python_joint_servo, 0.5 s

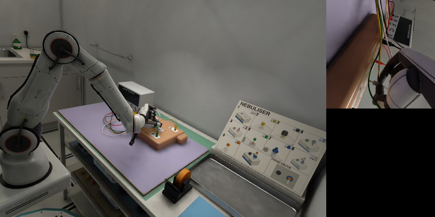R joints 25 17 127 103 65 117, 702 -119 907, 91 -28 -31, 31 95 5, 0, tips 25 51 155, 27 76 158, 9 64 90, -14 61 80, -32 60 72. Torso joints 400. Base. Camera -98 -721 1424, 74 54 -39, 64 -75 16
arm.servo_j([0.442, 0.299, 2.219, 1.800, 1.126, 2.039])
arm.gripper.move(0.000)
arm.move_thumb(0.025, 0.051, 0.155)
arm.move_index(0.027, 0.076, 0.158)
arm.move_middle(0.009, 0.064, 0.090)
arm.move_ring(-0.014, 0.061, 0.080)
arm.move_little(-0.032, 0.060, 0.072)
torso.move(0.400)
base.move(0.000, 0.000, 0.000)

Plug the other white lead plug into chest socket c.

arm.servo_j([0.437, 0.326, 2.213, 1.813, 1.135, 2.015])
arm.move_thumb(0.025, 0.060, 0.151)
arm.move_index(0.028, 0.066, 0.153)
arm.move_little(-0.031, 0.060, 0.072)
